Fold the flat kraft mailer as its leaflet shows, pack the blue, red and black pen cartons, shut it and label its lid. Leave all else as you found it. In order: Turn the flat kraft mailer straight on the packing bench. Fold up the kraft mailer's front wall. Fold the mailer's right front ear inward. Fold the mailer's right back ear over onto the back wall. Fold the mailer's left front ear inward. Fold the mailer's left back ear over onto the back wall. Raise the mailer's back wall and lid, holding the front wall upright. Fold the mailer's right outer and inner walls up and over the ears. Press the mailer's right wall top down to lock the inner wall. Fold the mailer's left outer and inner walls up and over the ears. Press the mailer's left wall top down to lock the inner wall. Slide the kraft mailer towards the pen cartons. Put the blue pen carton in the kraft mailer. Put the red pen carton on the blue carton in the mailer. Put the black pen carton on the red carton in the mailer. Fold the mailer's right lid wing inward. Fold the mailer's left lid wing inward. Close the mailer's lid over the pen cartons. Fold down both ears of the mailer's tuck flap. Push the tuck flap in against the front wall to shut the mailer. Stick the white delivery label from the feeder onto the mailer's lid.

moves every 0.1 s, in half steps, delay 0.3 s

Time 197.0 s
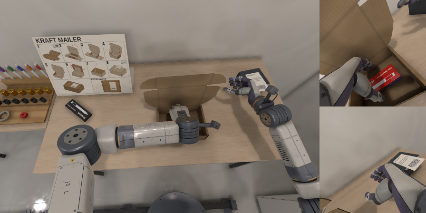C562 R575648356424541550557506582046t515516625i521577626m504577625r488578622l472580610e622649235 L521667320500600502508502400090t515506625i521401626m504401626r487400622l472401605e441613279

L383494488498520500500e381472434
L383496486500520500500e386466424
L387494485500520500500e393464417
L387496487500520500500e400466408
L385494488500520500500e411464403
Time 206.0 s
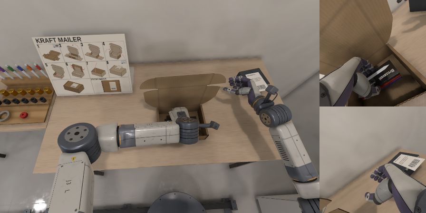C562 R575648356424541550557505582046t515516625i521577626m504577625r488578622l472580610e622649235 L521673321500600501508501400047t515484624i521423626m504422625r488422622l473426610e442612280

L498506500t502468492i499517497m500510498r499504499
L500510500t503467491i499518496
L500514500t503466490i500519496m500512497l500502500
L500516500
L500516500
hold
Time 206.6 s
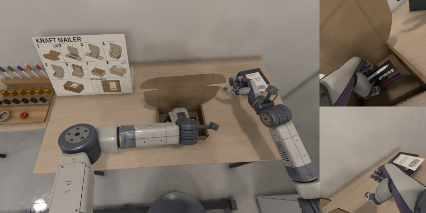C562 R575648356424541550557505582046t515516625i521577626m504577625r488578622l472580610e622649235 L521673320500600502508502400046t515483624i521423626m504423625r487423621l473426610e442613279

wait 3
R486500498502500500500
R474500495504500500500
R464500494506498501500
R466500494506498501500
R472500497e484510496
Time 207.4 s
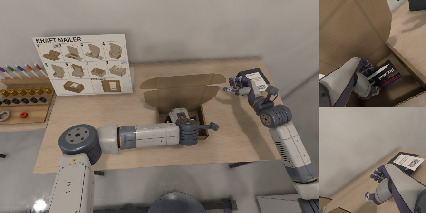C562 R575647355424541551557505582046t515516625i521577626m504577625r488578622l472580609e621650235 L521674321500600502508502400045t515483624i521423625m504423625r487423621l473428610e442613279

R480502500502500500500e488506499
R486502500
R488502499
R490502497
R492502497
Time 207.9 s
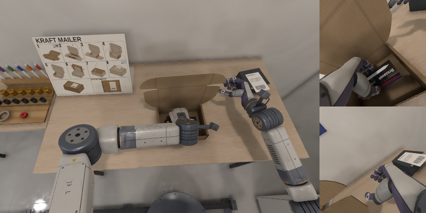C562 R568647354424539551557502582046t515516625i521577626m504577625r488578622l472580610e616653234 L521674321500600502508502400045t515483624i521423625m504423625r487423621l473428610e442613279

R493500495502500500500
R493500495504500500500
R495500493506500501500
R495502493506500501500
R495502491
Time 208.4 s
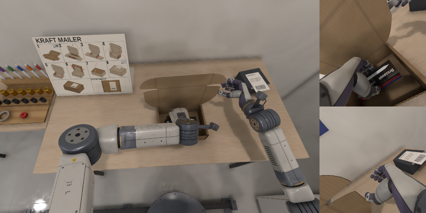C562 R565647352424539552557501582046t515516625i521577626m504577625r488578622l472580609e615654233 L521674321500600502508502400045t515483624i521423625m504423625r487423621l473428610e442613279

R495502491502500500500
R493502489502500500500t501498500
R491502487t501497500
R490502485
R490502483t501495500 Lt502467491i499519496r501504500
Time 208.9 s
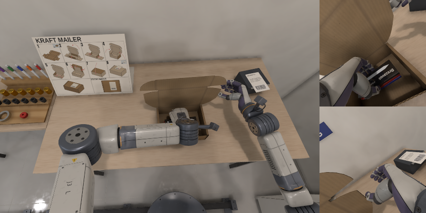C562 R564646350423536553557498582044t514518624i521577626m504577625r488578622l472580610e614655230 L521674321500600502508502400045t515483624i521423625m504423625r487423621l473428610e442613279

R488502480
R488504478t502495500
R486502478
R484504478
R484502480
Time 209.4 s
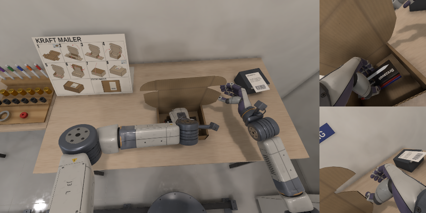C562 R563647346423536553556498583045t514517624i521577626m504577625r488578622l472580610e613656226 L521674321500600502508502400045t515483624i520423625m504423625r487423621l473428610e442613279

R482502482
R482502484
R481500488498500500500t501499501
R483496490496500500500
R485492492496500500500
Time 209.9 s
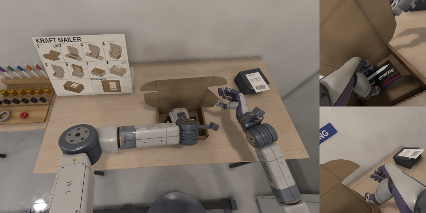C562 R559647340423536553557498582047t515515624i521577626m504577625r488578622l472580609e610658221 L521674321500600502508502400045t515483624i520423625m504423625r487423622l473428610e442613279

R484494498496498500500
R483498504498496500500
R481500508498492500500e518492520
R481502510498486500500e533484528
R482500516498474500500t500499500
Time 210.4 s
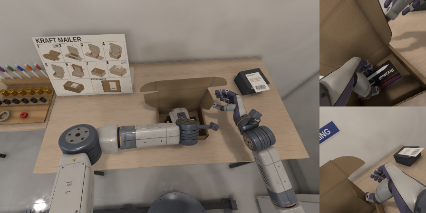C562 R555646337423537553556499583046t515516625i521577626m504577625r488578622l472580610e607659220 L521673321500600502508502400045t515483624i520423625m504423625r487423622l473428610e442613279

R484502520498464502500
R486502518496460500500t500499499
R490502515496462500500
R495500509498476500500
Rt500499500
